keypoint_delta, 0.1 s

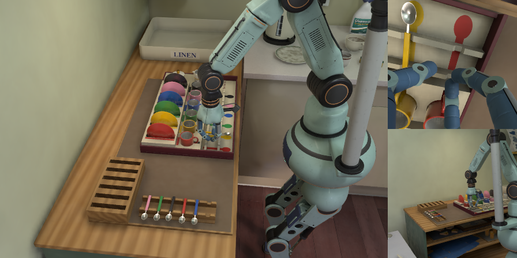R 59 868 1020, 4 100 1, -38 2 -92, 14, tips 0 -30 146, 7 3 147, -7 3 147. Base. Camera 940, 0 63 78, 100 0 0

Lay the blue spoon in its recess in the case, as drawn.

R487501442504499492494499508t500500500i499500500m501500500 B500500500
